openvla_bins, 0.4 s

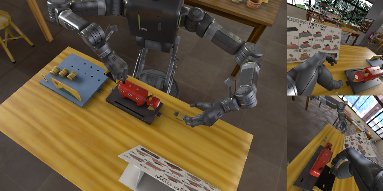R -103 -86 902, -1 54 84, 81 49 -31, 1, tips 16 38 124, 23 54 125, 7 53 125, -10 42 56, -22 42 51. L 196 71 850, -69 -1 72, 50 -73 47, 58, tips 15 -10 124, 24 -83 125, 6 -83 125, -10 -40 66, -22 -39 60. Base. Camera 900, 1 -55 -83

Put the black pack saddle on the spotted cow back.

190 151 131 129 120 117 0 128 128 128 128 128 128 128 128 128 128 128 128 128 128 128 128 128 128 128 128 128 154 128 128 128 128 128 128 128 128 128 128 128 128 128 128 128 128 128 128
